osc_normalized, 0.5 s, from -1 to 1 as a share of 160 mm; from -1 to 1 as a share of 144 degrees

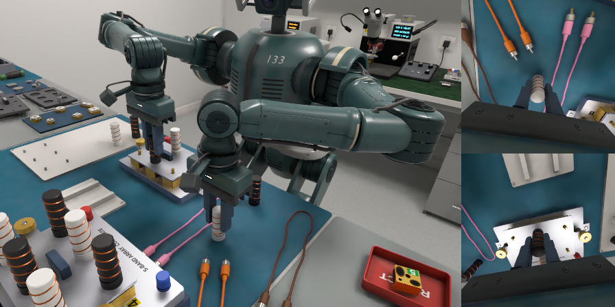R 447 -36 86, 0 0 -100, 0 -100 0, 22. L 493 206 41, 0 0 -100, 1 -100 0, 26. Base. Camera 823 506 430, -67 -56 -49, -65 76 3

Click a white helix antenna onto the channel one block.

[0.002, 0.000, -0.115, 0.000, 0.000, 0.000, 1.00, 0.000, 0.000, 0.000, 0.000, 0.000, 0.000, 1.00, 0.000, 0.000, 0.000]
